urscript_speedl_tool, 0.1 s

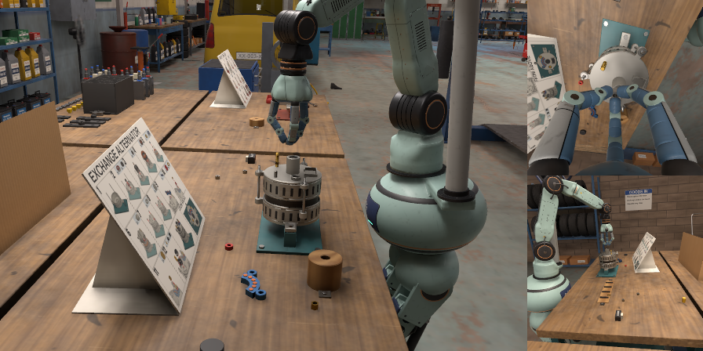R 69 303 1159, -1 100 -1, 93 1 -36, 8, tips 0 -13 146, 10 6 146, -10 6 146. Base. Camera 536, 1 32 95, 100 -3 0

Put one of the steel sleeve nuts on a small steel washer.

speedl(in_tool([0.166, 0.078, 0.001, -0.01, 0.02, -1.29]), a=5)
rq_move(255)
set_thumb([0.000, 0.000, 0.000])
set_index([0.000, 0.000, 0.000])
set_middle([0.000, 0.000, 0.000])
set_base([0.000, 0.000, 0.00])
